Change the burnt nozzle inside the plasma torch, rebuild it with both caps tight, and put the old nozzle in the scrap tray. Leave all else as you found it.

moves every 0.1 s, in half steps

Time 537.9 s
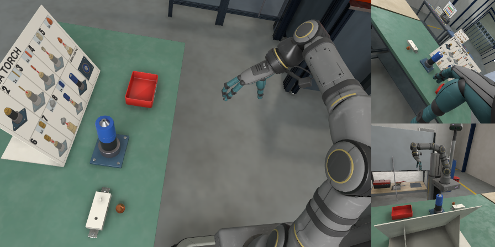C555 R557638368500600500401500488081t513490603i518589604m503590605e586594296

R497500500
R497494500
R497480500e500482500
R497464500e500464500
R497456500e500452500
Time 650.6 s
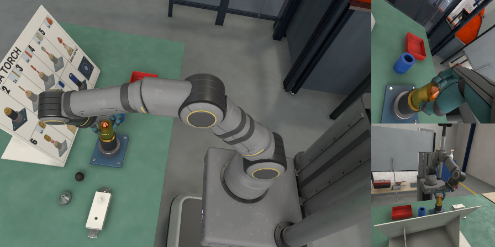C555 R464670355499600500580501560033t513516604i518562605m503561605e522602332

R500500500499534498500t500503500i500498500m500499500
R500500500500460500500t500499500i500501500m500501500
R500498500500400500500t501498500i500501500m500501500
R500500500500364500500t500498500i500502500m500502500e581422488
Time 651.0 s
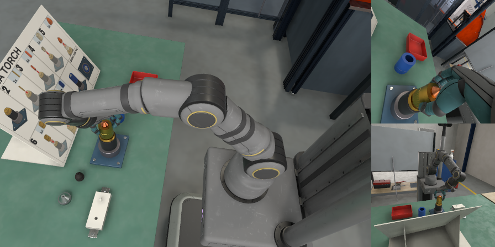C555 R463670356499600500574501568036t513514605i518563605m503562605e522602331

R500498500500348500500t500498500i500502500m500503500
R500498500502342499500t500494500i500506500m500506500
R500498500503342501500t500496500m500506500
R502498499501342502500
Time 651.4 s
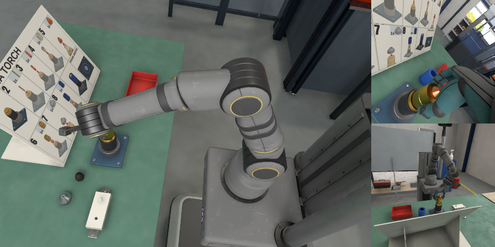C555 R463670356500600500485500599047t513509605i518569605m503568605e538590331

R502498499500348500500
R504498498500358500500
R502498499501380502500
R500498500499402503500
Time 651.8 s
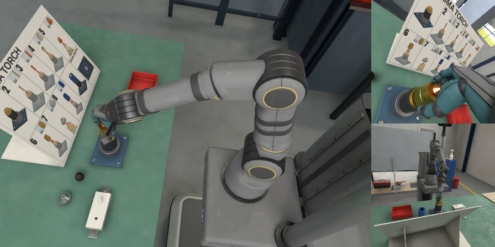C555 R464670355501600499424501565048t513509605i518570605m503569605e553584332

R497498504499418503500
R496498506499428503500
R496498506501430502500
R498498505501428502500
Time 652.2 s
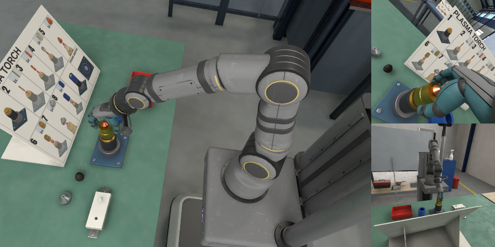C555 R464670355501600500402501522048t513509605i518570605m503569605e555584335

R497498504501424502500
R496496502499422503500
R496496500499412503500e486516561
R496498500499388503500
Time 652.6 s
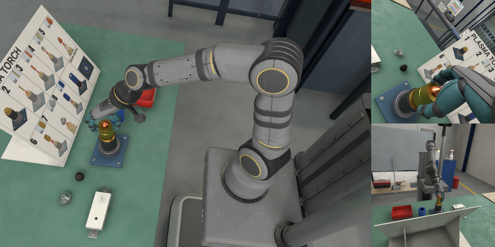C555 R464670355501600501403501477048t513509605i518570605m503569605e554585341

R496498500499364503500
R498498501496348502500
R499498503498342501500
R502500504498342501500
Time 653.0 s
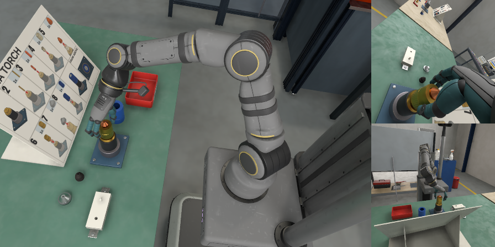C555 R463669355499600500452499412048t513509605i518570605m503569605e545594357

R502504504500342500500
R502504504502342499500
R502506504504346498500t500506500i500496500m501496500
R502504504504362498500i500495500m501495500
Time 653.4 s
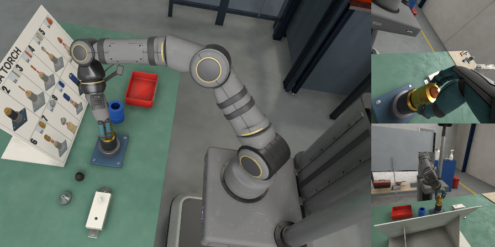C555 R463669355498600499537500407044t513511605i518568605m503568605e529609364

R501502502503390496500t499506500i500495500
R500502500503430496500t499505500i500495500m500495500
Rt500504500i500495500m500495500
Rt500499500i500499500
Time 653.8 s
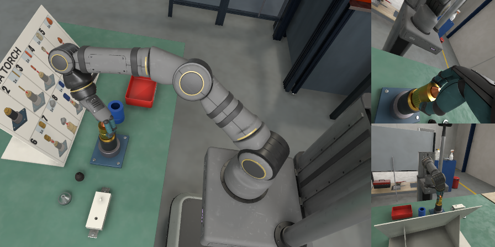C555 R463670356499600499570500429035t513515605i518563606m504563605e520617360

Rt500502500i500498500m499500500
Rt500509498i499494499m500499499
Rt501517497i499490498m500497499
Rt501519496i499488498m500495499
R500500500500512500500t501523493i500484496m500493498
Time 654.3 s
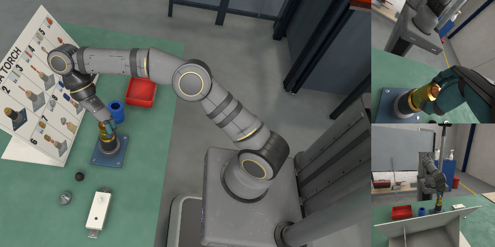C555 R463670356500600500570500429033t513517605i518563605m503562605e519617359

R502500499500544500500t502528491i499481495m500491498
R500500500500582500500t502530490i499479494m501489497
R502498499500616500500
R500498500500640500500
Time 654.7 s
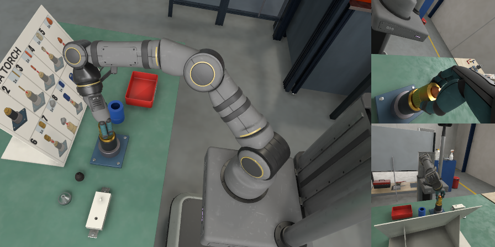C555 R464670356500600500532500405032t512517605i518562605m503561605e526612363

R500498500498652501500i499480494
R500498500498658501500
R500500500498660501500
R498500501497660499500
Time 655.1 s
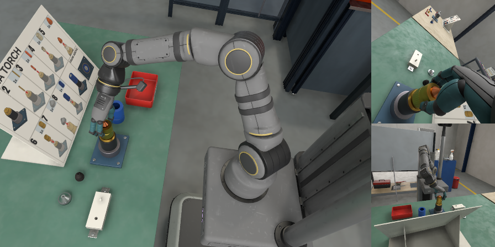C555 R464670355500600500446500416032t512517605i518561605m504561605e543596360

R498500501499658498500
R499500503500648500500
R501500502501626502500
R501500502501604502500
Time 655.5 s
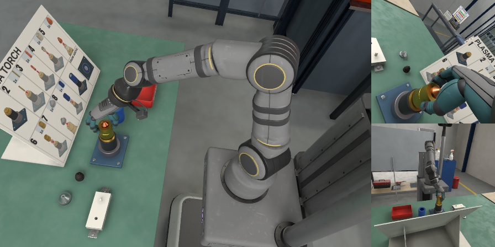C555 R464670355500600500402500481031t511517605i518561605m504561605e553586344

R501500502500590500500
R501500502500582500500
R501500502500576500500e501494454
R500500500500572500500t505529490
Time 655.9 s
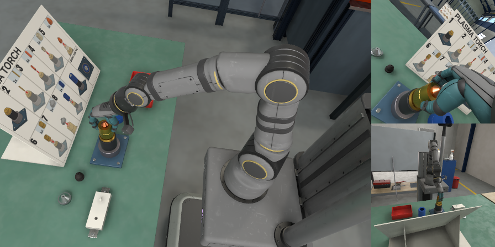C555 R464670355500600499404500527031t512518604i519562605m504562605e555584335

R500500500502572499500
R501500502502576499500
R499500503504594498500e470508473
R499500503504616498500
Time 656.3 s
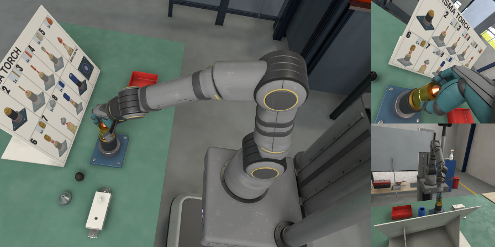C555 R464670355500600497421502561031t513518604i519562605m504562605e553584331

R499500503505638497500
R499500503505650497500
R499500503505656497500
R499500503504658498500
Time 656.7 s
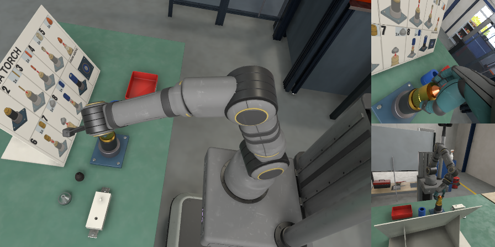C555 R463670355499600498500502600032t513517605i518562605m504561605e540589326

R501500502503658496500
R500500500501658497500
R500500500500646496500
R500500500500624496500t502526492i499483496m500492498
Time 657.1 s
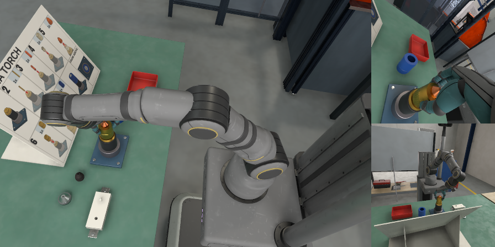C555 R463670355498600499577502564032t513517605i518561605m503561605e523602324

R500500500500560496500t501511498i499493499m500497499
R500500500501488497500t500499500i500501500m501500500
R501500502502420499500t501499500m500501500
R500500500500376500500t501499500i500502500m500502500
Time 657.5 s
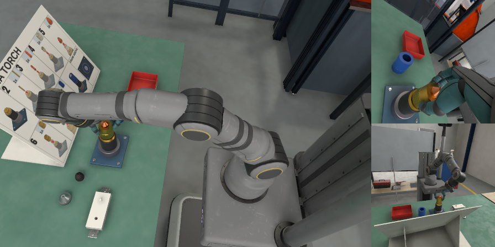C555 R463670356499600500573501569036t514514605i518563605m503563605e520604325

R500498500500352500500t500498500i500502500m500502500
R500498500502342499500t499496500i500504500m500504500
R502498499502340499500t499492499i500507500m500507500
R502498499503340501500t499494499i500505500m500505500
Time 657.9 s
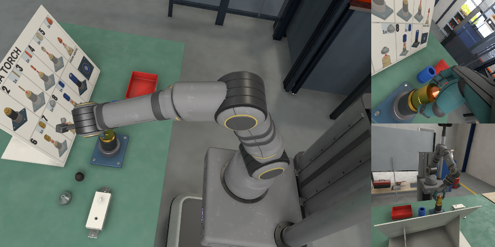C555 R463670356500600499495501600046t513509604i518568605m503568605e536591324

R501498497503346501500t499497500
R501500497501354502500t500501500
R501500497500370500500i499500500
R500498500501392502500
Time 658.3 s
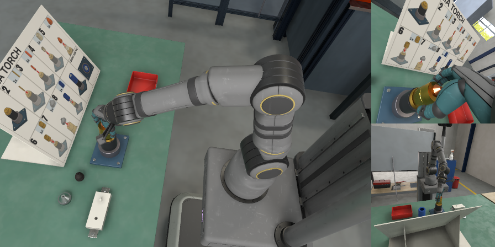C555 R464671355501600499424502566048t513508604i518570605m503569605e551585329

R499496503501412502500t500501500
R497496504501424502500e516496528
R498498505501428502500
R498498505501426502500
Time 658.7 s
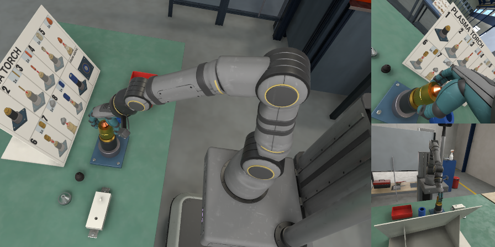C555 R464670355501600500404501527048t513509604i517570605m503569605e555584333

R497498504501422502500
R496498502499420503500
R494498501499414503500e484512553
R496498500499392503500
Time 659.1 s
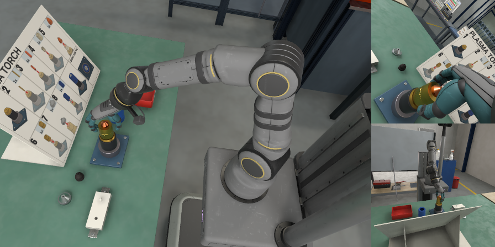C555 R464670355501600500401501488048t513509604i517570605m503569605e553585339

R496496500499370503500
R498496501498352501500
R498498501498344501500
R502500504498340501500
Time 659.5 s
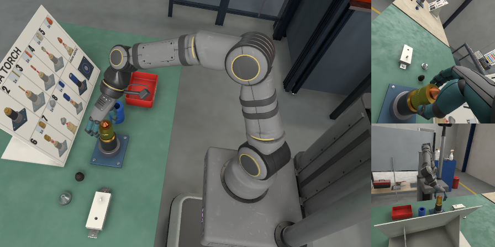C555 R463670355499600500446500416048t513509604i517570605m503569605e545592353

R502502504500340500500
R502504504501340497500
R502504504501344497500t500503500i500497500m500497500
R502504504503358496500t500505500i500495500m500495500
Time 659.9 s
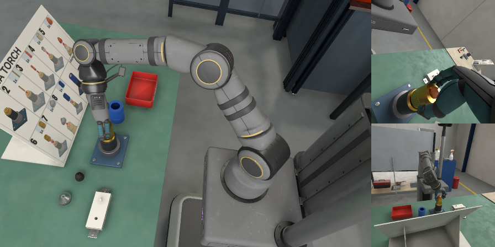C555 R463670355498600499532500405045t513510604i517568605m503568605e529607361

R502504504503378496500
R501502502503418496500t500505500i500495500m500495500
Rt500504500i500495500m500495500
Rt499504500i500495500m500495500
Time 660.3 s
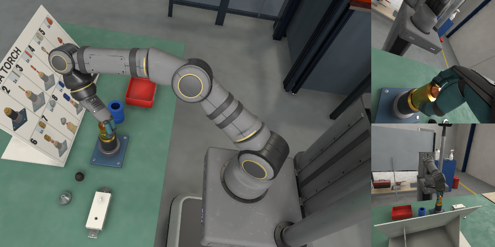C555 R463670355500600499570499428036t513514604i517563606m503563605e519616358

Rt500503500i500497500m500499500
Rt500515497i500490498m500496499
Rt502526493i500484496m500493498
Rt502529491i500481495m500491497
R500500500500504500500t503530491i499479494m501489497
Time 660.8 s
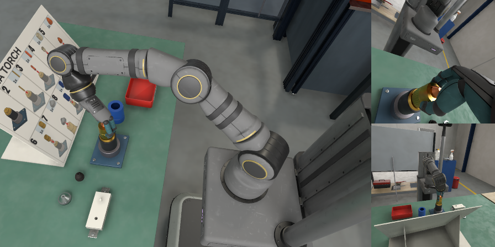C555 R463670355500600500570500429032t513517604i518562605m503561605e519617358

R503500501500522500500i499479494
R503500501501548502500t503529490
R501500502501584502500t502523494i500484496m500492498
R501500502500612500500t503525493
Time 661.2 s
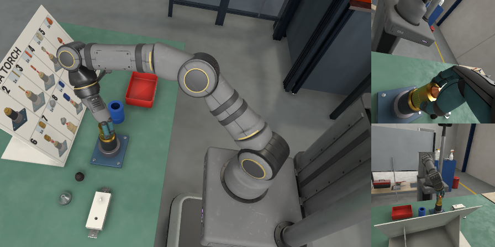C555 R463670355499600500547501411032t512516604i518561605m503561605e523613360

R501500502497632499500t504527491i499482495m500491497
R500500500497640499500t505530490i498480494m501490497
R500500500497642499500
R500500500500642500500
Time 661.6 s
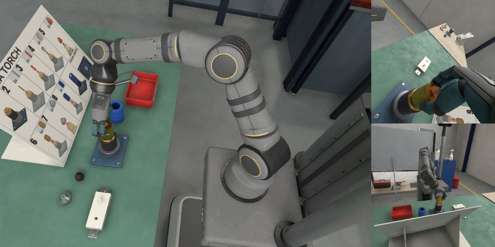C555 R463670355500600500472500404032t513516605i517561605m503560605e537600360

R500500500500644500500
R502500499500644500500
R503500501498644501500
R503502501498640501500
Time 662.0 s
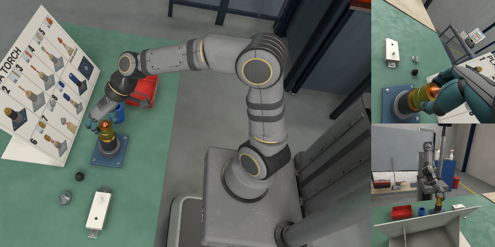C555 R463670356500600500416500445032t513516605i517561605m503560605e549588348

R503502501498622501500
R502502499500600500500
R502502499500584500500
R502502499500576500500
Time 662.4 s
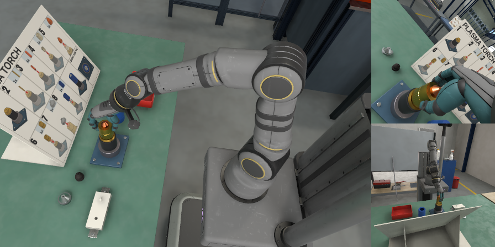C555 R464670356501600500400501510032t513517604i517562605m503561605e554584337

R501500497500574500500e501496459
R499500498501572502500
R499500498501572502500
R499502498501580502500e482504469
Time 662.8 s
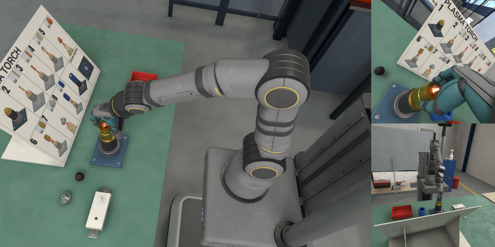C555 R464670356500600499412501548032t513517604i517562605m503561605e554584332

R500502500500598500500
R498500501502616499500
R498500501503622501500
R498500501504616500500
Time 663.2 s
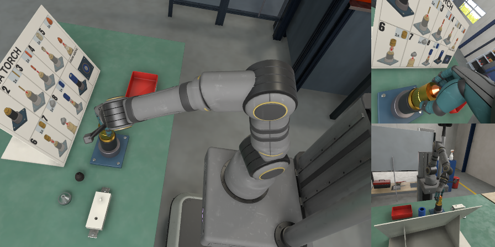C555 R464670356500600499456501590032t513517604i517562605m503561605e548586327

R498500501503600501500e433530462
R498500501502584499500
R498500501502574499500
R498500501500570500500
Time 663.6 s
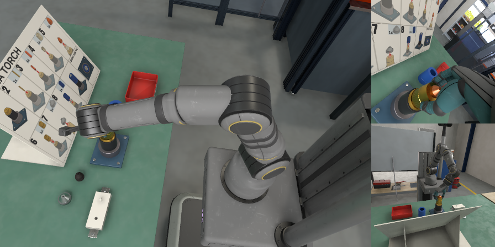C555 R464670355500600500503500600032t512517604i517562605m504561605e538590321

R500500500500568500500
R500500500500568500500
R501500502499568498500
R503500501499564498500
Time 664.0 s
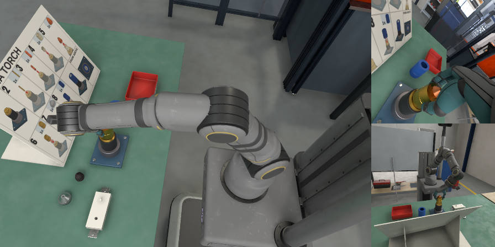C555 R463670356499600500540500592032t509517604i518561605m504562605e530596319

R503500501499552498500t509530490m500488496
R501498502500496500500
hold
Rt511530490
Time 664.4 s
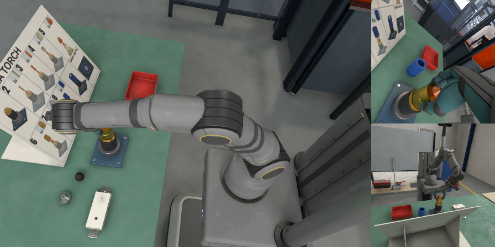C555 R463670356499600500544500590032t511517604i518561605m504561605e527598319

hold
hold
R500500500500508500500
R500500500500514500500
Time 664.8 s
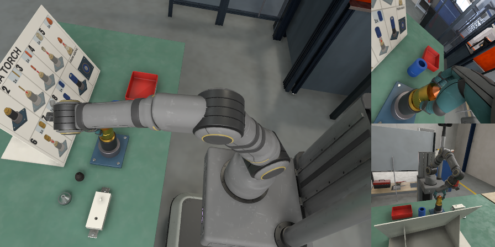C555 R463670356499600500544500590032t513517604i518561605m503561605e528597319

R500500500500514500500
R500498500500510500500
hold
hold
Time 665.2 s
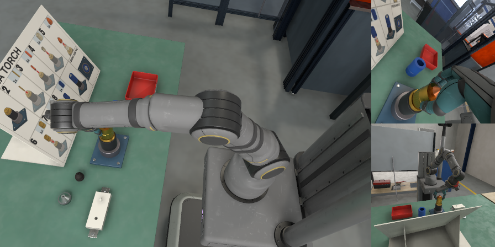C555 R463670356499600500548500588032t512517604i518561605m504561605e527598319

hold
R500500500500510500500
R500500500500516500500
R500500500500516500500
hold
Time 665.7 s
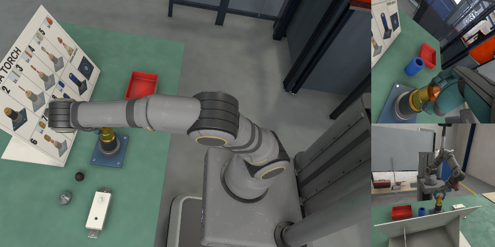C555 R463670356499600500552500585032t512517604i518561605m504562605e526600319

hold
Rt510530489
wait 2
R502498499499498498500t505516497i499490498m500494499
R503498501499494498500t499500500i500499500m500499500
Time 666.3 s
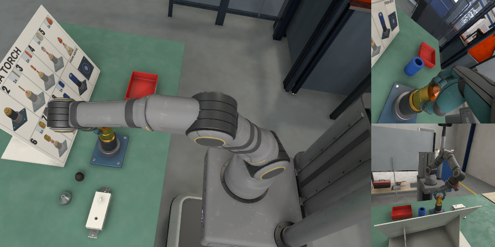C555 R463670356499600500553500585032t512517604i518561605m504562605e525600319

R503498501500494500500t499499500i500501500m500501500
R502496499500494500500t500499500i500502500m500502500
R502484499500492500500t500499500i500502500m500502500
R500468500500488500500t500498500i500502500m500503500
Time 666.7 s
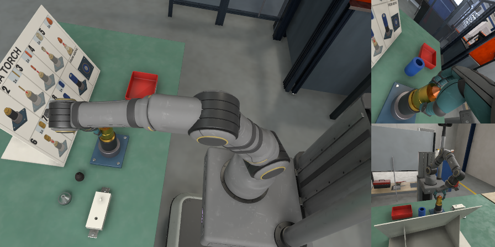C555 R463669355500600500550500587037t512514605i519564606m504564606e526599319

R499440503500480500500t500492500i499508500m500508500
R498422501500470500500t501497500i499504500m500502500
R491430496500452500500t501496500i499505500m500503500
R481454489500434500500i500501500
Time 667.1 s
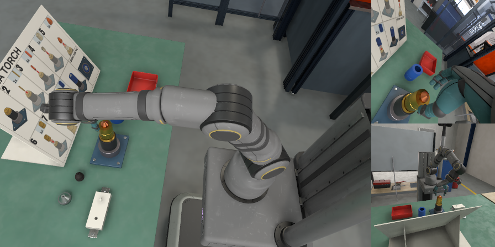C555 R463659355500600500536500593046t512510605i518569606m504568606e532594320

R460496480500412500500
R441530467500400500500
R416560451500406500500
R400580436500422500500
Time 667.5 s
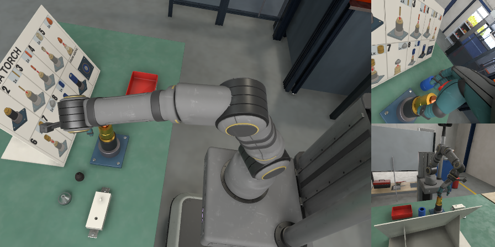C555 R455661351500600500486500599048t512509605i518570606m504569606e536592320

R400594419500434500500
R413600405501440502500
R441602389499444503500
R464600377499446503500
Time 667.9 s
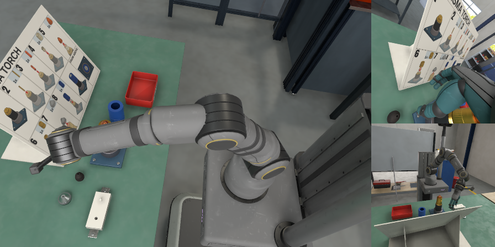C555 R440676336500600501452499588048t512509605i518570606m504569606e527599316

R480592378498452501500
R490580388498456501500
R495560415498468501500
R499542440498476501500
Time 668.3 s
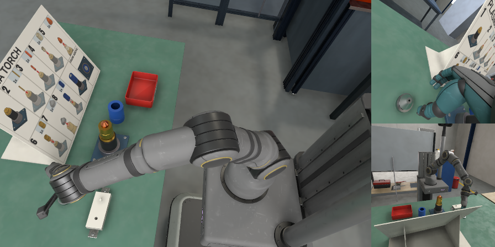C555 R438690317500600501431500573048t512509605i518570606m504569606e525603310

R499524467
hold
R500504496
hold
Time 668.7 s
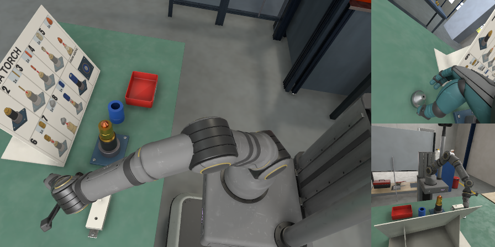C555 R438693313500600500427500569048t512509605i518570606m504569606e524604308

hold
hold
R499510503
R501520502
R500532500
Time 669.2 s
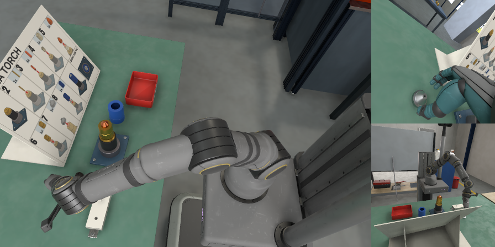C555 R438695313500600500427500569048t512509605i518570606m504569606e524605308

R500538500t500503500i500498500m500497500
R498536501t500505500i500496500m500494500
R498530501500498500500
Rt500504500i500495500m500494500
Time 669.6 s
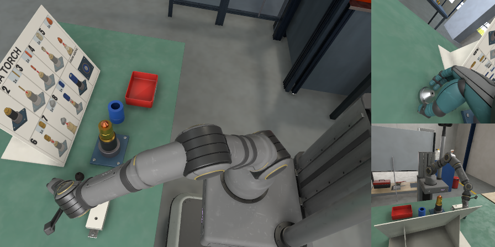C555 R438700313500600500427500569041t513512605i518567606m504565606e522608306

R501508502t500504500i500495500m500494500
Rt500504500i500494500m500494500
Rt500504500i500494500m500494500
Rt500505500i500493500m500499500
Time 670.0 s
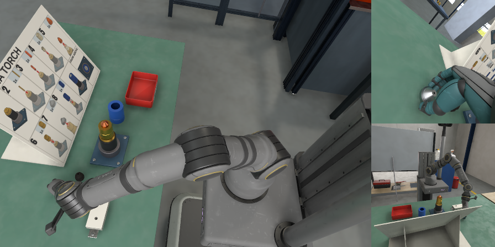C555 R438701313500600500427500568032t513515605i518561606m504560606e522608306

Rt500500499i500493500
Rt500505499i500497499m500497499
Rt501510498i499494498m500495498
Rt501515497i499492497m500495498
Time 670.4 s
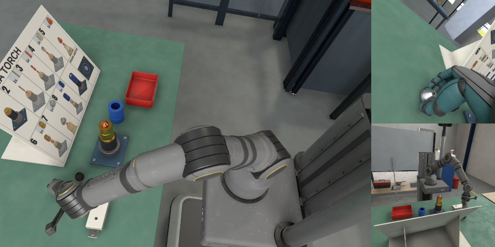C555 R438701313500600500427500568031t513515604i518559606m504558605e522608306

hold
hold
hold
R501486502500508500500m500495499
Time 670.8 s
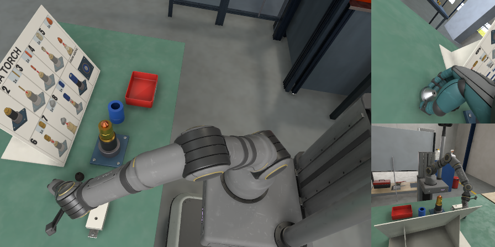C555 R438701313500600500427500568029t513516604i518559605m503558605e522608306

R502466504500518500500
R505434511500528500500
R512406523500534500500
R522380538500534500500
